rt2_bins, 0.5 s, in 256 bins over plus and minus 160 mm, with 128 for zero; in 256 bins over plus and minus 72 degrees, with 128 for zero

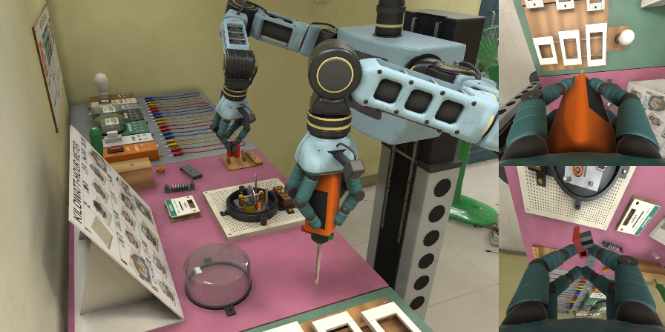R 416 -139 167, 7 -24 -97, 97 25 1, 10, tips 18 -12 130, 19 14 131, -19 5 128, -19 -6 128. L 432 394 258, 0 0 -100, 100 -9 0, 19, tips 19 17 130, 19 -18 130, -19 -17 130, -19 17 130. Base. Camera 718 868 612, -30 -84 -45, -94 34 -1

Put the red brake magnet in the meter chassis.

0 99 158 127 128 128 164 255 128 128 128 128 128 128 128 128 128 128 128 128 128 128 128 128 128 128 245 128 128 128 128 128 128 128 128 128 128 128 128 128 128 128
